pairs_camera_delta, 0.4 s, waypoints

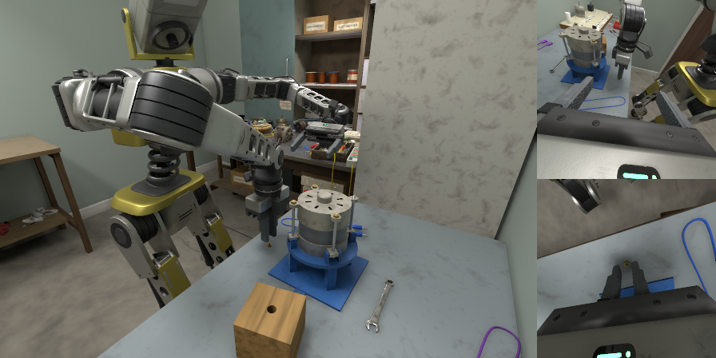R 1 140 670, 2 92 39, 65 -31 70, 19. L 127 -86 785, -55 63 -55, -80 -22 56, 110. Base. Camera 426, -2 -92 -39

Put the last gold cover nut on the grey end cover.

R: position x=+1 y=+23 z=+8 rotation rx=+0.2 ry=+0.1 rz=-0.2 | L: position x=+0 y=+0 z=+0 | base forward=+0 left=+0 turn_left=+0.0
